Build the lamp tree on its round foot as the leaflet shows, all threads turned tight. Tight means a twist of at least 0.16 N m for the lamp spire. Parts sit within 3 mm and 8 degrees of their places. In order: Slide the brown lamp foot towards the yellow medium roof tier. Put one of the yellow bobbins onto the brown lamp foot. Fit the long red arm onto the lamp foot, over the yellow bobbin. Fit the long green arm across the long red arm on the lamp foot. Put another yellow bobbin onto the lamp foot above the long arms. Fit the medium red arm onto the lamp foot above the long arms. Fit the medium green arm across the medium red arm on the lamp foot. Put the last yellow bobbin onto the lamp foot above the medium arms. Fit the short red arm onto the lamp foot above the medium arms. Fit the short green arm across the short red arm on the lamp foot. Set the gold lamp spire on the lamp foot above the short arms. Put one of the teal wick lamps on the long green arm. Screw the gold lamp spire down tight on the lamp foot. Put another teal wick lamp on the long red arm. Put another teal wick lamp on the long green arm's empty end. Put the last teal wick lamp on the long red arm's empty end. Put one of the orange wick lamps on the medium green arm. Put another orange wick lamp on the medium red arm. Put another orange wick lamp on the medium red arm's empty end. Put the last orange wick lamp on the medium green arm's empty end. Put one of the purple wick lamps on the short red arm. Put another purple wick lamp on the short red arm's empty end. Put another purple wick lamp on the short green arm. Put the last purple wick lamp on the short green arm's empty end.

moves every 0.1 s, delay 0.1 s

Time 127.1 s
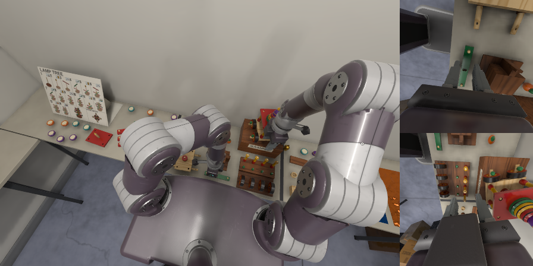C559 R572665332500600500503500600044e562549295 L513717314500600500525500597031e503590306

L498511500
L497521500
L497525499
L498522499
Re500500501 L499513499e495515495
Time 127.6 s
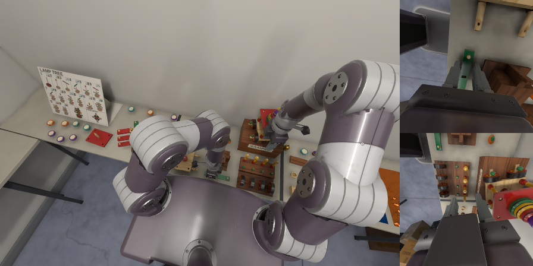C559 R572665332500600500503500600044e562549295 L512725314500600500525500597031e504597307

Le494506495
hold
L499499499501500500481
hold
hold
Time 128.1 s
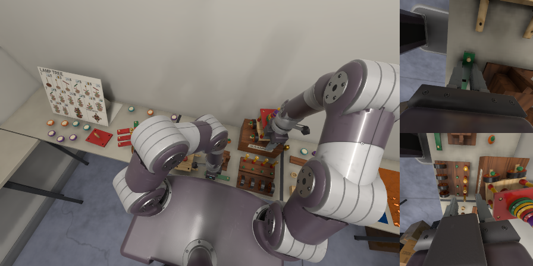C559 R572665332500600500503500600044e562549295 L512728314500600500525500597021e503601306

hold
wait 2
R511499491500501500500 L498485500
R524499483500502500500 L494471502
R536499476500503500500 L485461505
R543499473500504500500 L474458507
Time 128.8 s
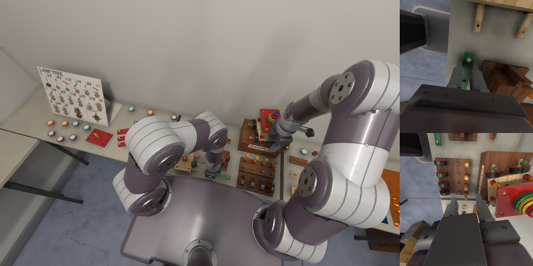C559 R577665328499600500505500600044e565549293 L511722314500600501525499597021e501595305

R548499480500504499500 L465458510e467460503
R549500492500504499500e526508494 L461459512499499501500e478478501
R546508508500505499500 L460460514499496501500e463463501
R540519520500505499500 L459460513499491501500
R532528529500504499500 L460458513500485500500
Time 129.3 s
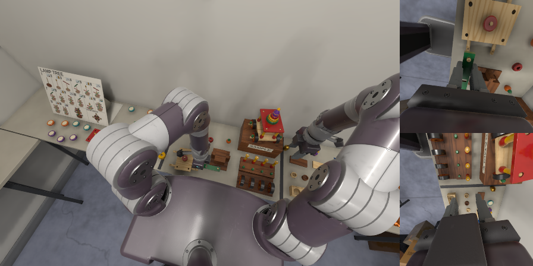C559 R603668324499600500513500599044e582555293 L493699321501600500521500598021e481572307

R526536531500504499500e513523516 L459460512500480501500e468464497
R524538532500504498500e509523513 L460459513500474501500e473463501
R523539532500504499500 L460460512499469502500
R523540533500504500500 L460463512499466501500
R523540532501505499500 L459466512500464501500
